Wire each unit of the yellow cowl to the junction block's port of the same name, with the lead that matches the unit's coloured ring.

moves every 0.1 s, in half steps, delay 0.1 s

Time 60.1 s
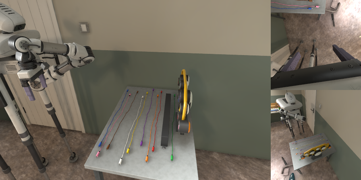C530 R381595415499600500503500400110e423572488

hold
B503502498
B512506492
B524513484
B535519477
B545524471
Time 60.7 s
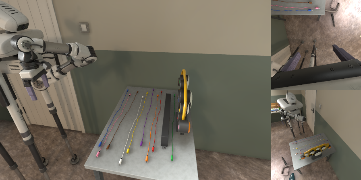C530 R387595416499600500499500400110e431572487

B552527466
B557529463
B558530462
B557529463
B552527465
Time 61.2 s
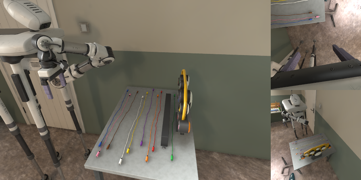C530 R407595418499600500485500401110e460572482

B546524469
B537520475
B526514483
B513507491
hold
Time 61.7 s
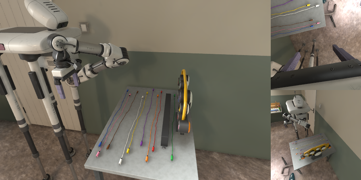C530 R419595417499600500478500403110e476572478

hold
hold
hold
hold
hold
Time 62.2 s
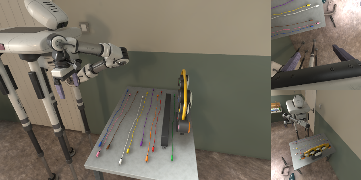C530 R418595417499600500477500403110e476572477

hold
R497500500
R494502501499496504500
R486502502498494509500
R480504503500490513500e500498513
R472504504500486517500e500494520
R465502504499482522500e502496524
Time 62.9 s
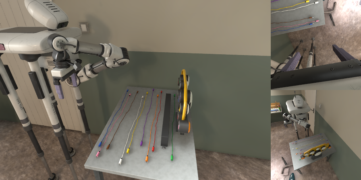C530 R415596417494600500482499402110e476572478

R456500505500478527500e502498524
R449498505502474531500e503498527
R444494506503470537500e502498531
R439488505505464541500e503498537
R436480502508458546500e501498538
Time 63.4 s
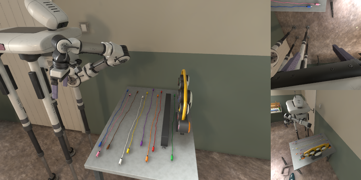C530 R404595419470595497504498400110e477571485

R433472500512454551500e499498542
R432462494517450555500e499500544
R436452490520446560500e497500548
R444442481525442563500e496498552
R456434472529440569500e494498555
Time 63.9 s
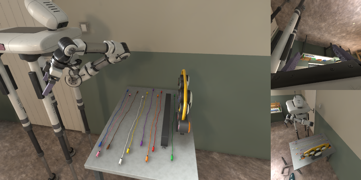C530 R385585418430570485545526415110e476570499

R469426465532436571500e493500557
R488424456537434575500e490500557
R509422447541432580500e487498558
R532426439543430584500e486498559
R558430436543430587500e484500558
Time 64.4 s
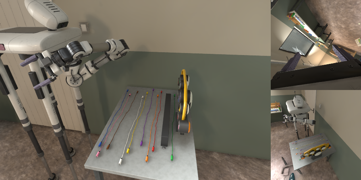C530 R382566406416527453546582465110e473569514

R585438439542430591500e480502560
R613450444539428596500e478506563
R639460456535428598500
R662472473529428601500
R680484496524426602500
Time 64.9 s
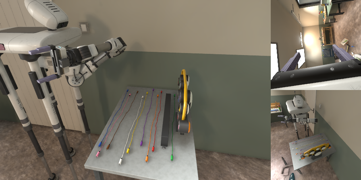C530 R406554393448495414480598507110e469569527

R689498523518426603500
R691512554512426601500
R685530582507426598500e457530575
R673546606504424592500e455534574
R656562625501424586500e449530569
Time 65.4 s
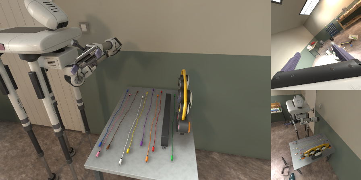C530 R458557404527498404410534474110e457577550

R636578643503426577500e438526571
R612588658506426569500e428518566
R589592663510428560500e424510558
R564590659515434551500
R544584652519442541500
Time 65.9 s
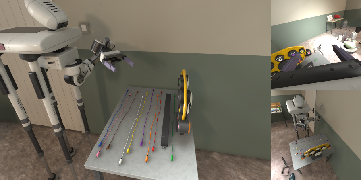C530 R489579443571536440440486421110e439582567

R526576643521448535500
R511566633522454531500e431486526
R502558618520460527500e436482520
R494548605518466523500e443484513
R488540590516470522500e453488510
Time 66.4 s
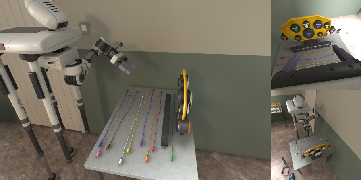C530 R493597478574565481483490402110e422581574

R484532575513476520500e461490506
R485524561511480516500e468490503
R488518546509486512500e475492504
R491514533507490508500
R494508518504494505500
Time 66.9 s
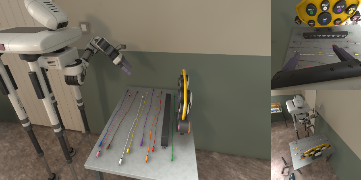C530 R489604495565576501502499400110e414579575

hold
hold
hold
R519518519499490502488
R537536540498478503471
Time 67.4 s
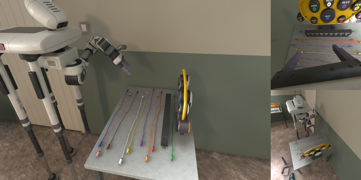C530 R489605497564577503505500400110e413579575

R551552555498470503500
R556560562498466503460e511500498
R558564566498466503460e517504497
R560564567496464505462e525506496
R560566564496464505500e534510495
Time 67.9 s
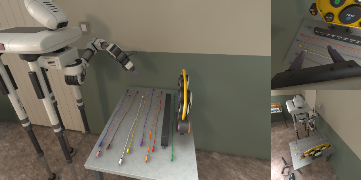C530 R505621514557580520536498407063e417580575

R560566564498464503481e536512495
R558566563498466503500e541520495
R558566563498466503491e544524495
R556566562496464505500e545524493
R556568562496464505494
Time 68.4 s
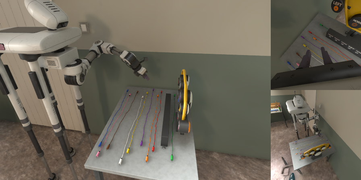C530 R518637528547582534560498420035e426584574

R556568562498466503500
R556568562498466503496
R556568559498466503500e553538482
R556570559498466503500e553538479
R556570559496466502500e551544478
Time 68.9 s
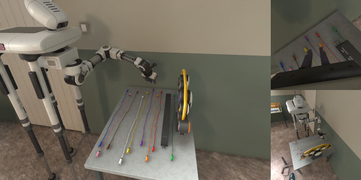C530 R533655544531584544582500443025e439593570

R556570559496466502500e555548473
R554570558498468503500e557546467
R552570554498468503497
R547562547498472503500
R539548539496478502500
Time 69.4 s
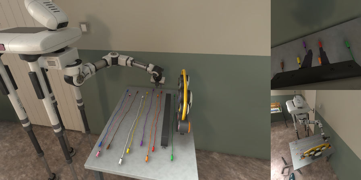C530 R547673559514586549595501470025e453605563

R523528522497488500500
R510510507
R503502500501498498500
hold
R501502498500500500500
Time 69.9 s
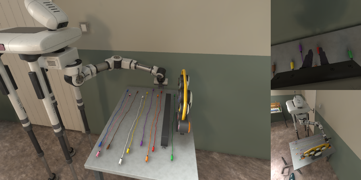C530 R551678563509587549598502479022e459611557

hold
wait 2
R502504501
R503508500
R503510500
R503510500
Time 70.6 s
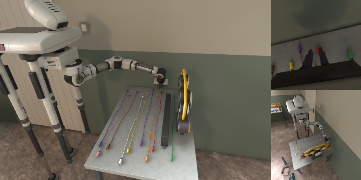C530 R552679563509587549598502478022e460612557

R503510500
R503510500
R503512500
R503512500
R503512500
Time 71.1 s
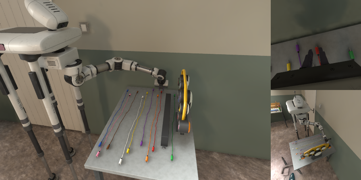C530 R552682563509587549598502478022e460613556

R503510500
R503510500501498498500
R503510500
R500510500500500500500
R500510500e501500498
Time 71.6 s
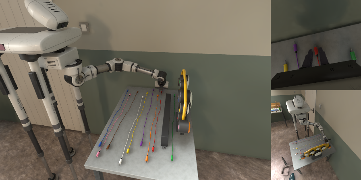C530 R553685563509586549598501479022e461615555

R500512500e505498496
R501512498
R500510500
R500508500
R500508500
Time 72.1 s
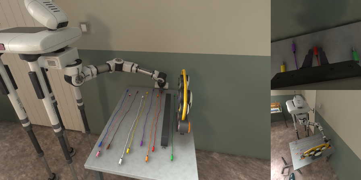C530 R553688563509587549598502479022e462616555

R500510500
R500500500
hold
hold
hold
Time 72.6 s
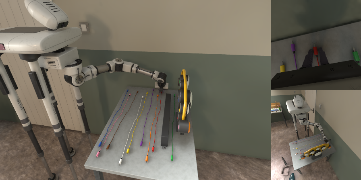C530 R553688563509587549598502479022e461616555

hold
hold
R498502499
R498504496500498500478
R498506496
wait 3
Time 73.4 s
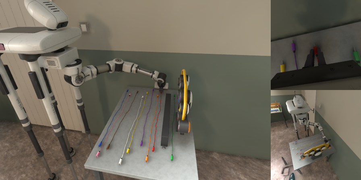C530 R553688563509586550598501480011e462616555

hold
hold
hold
R499480492500504500500
R497454483500508500500
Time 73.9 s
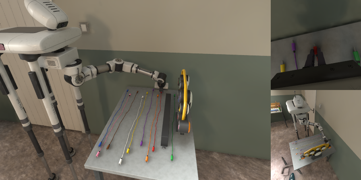C530 R552687562509586549598502479011e461616555

R489440467500518500500
R482450450499530502500
R481468441499536502500e472466524
R481482441500538500500
R480490440500538500500
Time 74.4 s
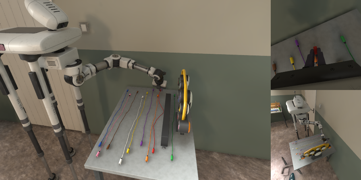C530 R548676550522586545589502454011e455608561

R480490440499538502500
R481492441499538502500e478484516
R481492441500538500500
R480494440500538500500
R478496439499538502500
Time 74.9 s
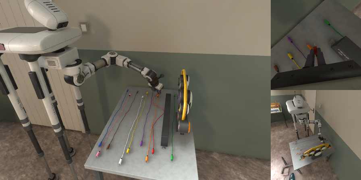C530 R543674534535587535568502427011e450605565

R480496440499538502500e486490509
R481496439500540500500e486490509
R479498437500540500500e486492509
R478500439498538499500e491500506
R478500439497538500500e491498506
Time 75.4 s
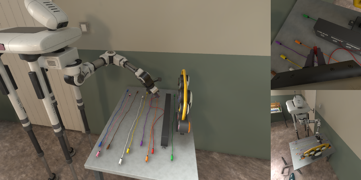C530 R538673520544587522541502409011e447603567

R478500439499538502500
R478502439500538500500
R478502439500538500500
R476504438500538500500e500498500
R479504437500538500500e505496496
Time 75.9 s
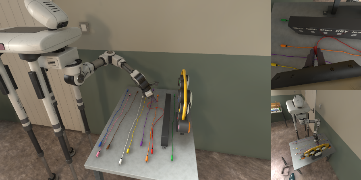C530 R532674504548587505508501400011e445604568

R488510439500538500500e509502494
R500518440499534502500e517510490
R518524456499522502500
R531524475500510500500
R526518489
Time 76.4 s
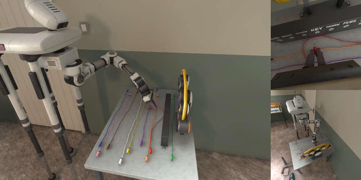C530 R532678490547588491480501402011e449605566

R512506497498502499500
R503500500
hold
hold
hold
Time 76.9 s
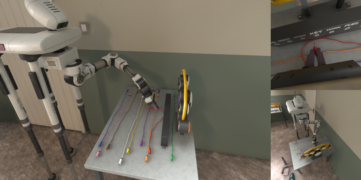C530 R534679489548587490479500402011e451607564

R500500500
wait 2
R512496487
R523492475500502500500
R523494475
R516498485
R515500494
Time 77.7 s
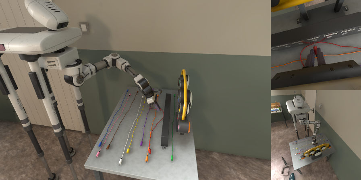C530 R538678485547588490478500402011e455607561

R516500495e513496490
R521500495
R524500495
R525500496
R525500496
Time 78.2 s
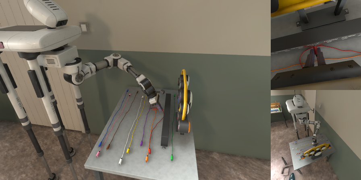C530 R541678484546588490478500402011e458607559

hold
hold
hold
R508500499499500494510
R502500501499500494511
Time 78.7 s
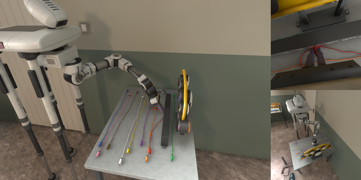C530 R542678484546588490478501402011e459607558

R500500500
hold
R500500500500500500500
R497496500
R485476496500504500500
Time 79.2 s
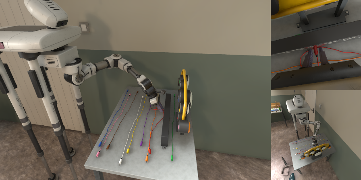C530 R542678484547588490478501402022e458608558

R473458490500508500500
R469462465500520500500e496474502
R470478436500532500500e511486488
R473492418500538500500e519492481
R475496417500540500500
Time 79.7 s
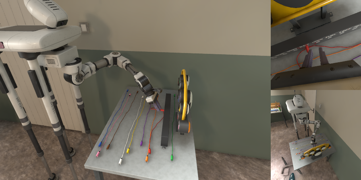C530 R535671474545588482462501408022e457603559

R476498418500540500500
R476498418500540500500
R476502418500540500500e529508471
R478502419500540500500e531506465
R475504419500540500500e532506464
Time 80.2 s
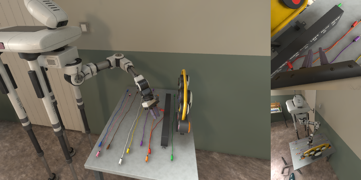C530 R529671453535588467431501427022e464605552

R475506419499538502500e529510464
R475504419497538500500e530514460
R474508421500540500500
R475504419500540500500
R474508421500540500500e531516448
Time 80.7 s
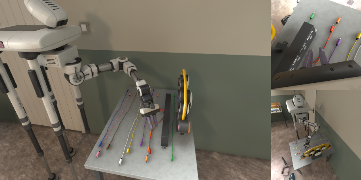C530 R521672430519588456408500460022e474609538

R476510422500540500500e530520443
R476510422500538500500e528518441
R474510421498538499500e528520436
R474514421498540499500e524524438
R476510422499540502500
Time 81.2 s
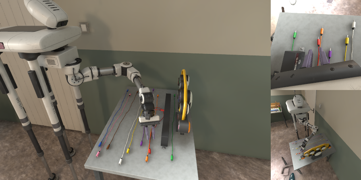C530 R515675411504587452400499491022e480613526

R475514427500538500500
R477512433500534500500
R482508447500528500500
R488504469500516500500e506504465
R497502488498506499500e502500487
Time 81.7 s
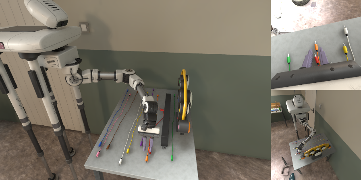C530 R509678394488587453402498522022e485619508

Re500498500
R500500500
hold
hold
hold
R499518494
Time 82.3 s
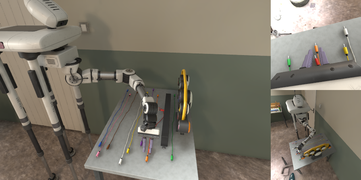C530 R509678394488587452403499523022e485619507

R498534489502502501500
R498540489
R499536494500500500495
R500534497
R498528499e498510499
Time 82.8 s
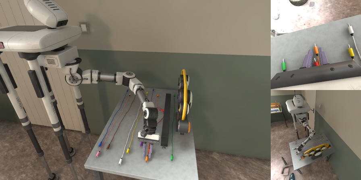C530 R509687392487587453403498523022e484624504

R498518499e501502496
hold
hold
R500504500502500501483
hold
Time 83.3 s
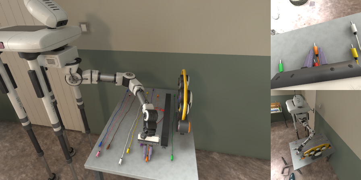C530 R509688392488587452403499523012e485624504

hold
hold
hold
hold
R498478506500498500500
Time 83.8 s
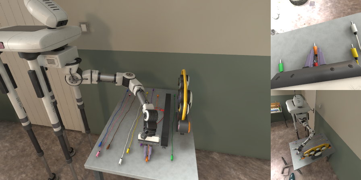C530 R509688392487587453403499523011e485624504

R500452513500494500500
R504440528500482500500
R508450543500470500500e495456554
R510468550500462500500
R510482550500462500500
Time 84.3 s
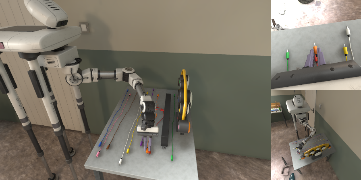C530 R510677400498587451400499504011e484616514

R509490549500462500500
R509490549502462501500e487470545
R509490549500462503500e485472544
R509490549500462500500e485472541
R510494550500462500500e484476538
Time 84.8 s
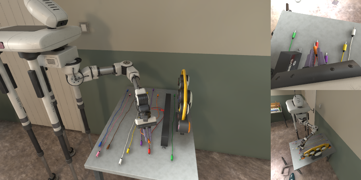C530 R513674413514587454405499469011e480609526

R509494552500462500500
R509494552502460501500
R509496552502460501500
R509498552500462500500
R508498553500462500500
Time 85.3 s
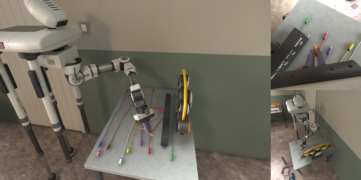C530 R515673425528588461420500440011e477606533

R508498550500462500500e485490526
R508500550500462500500e487490520
R508502553500462500500e486494522
R508502553500460500500
R508502553502460501500
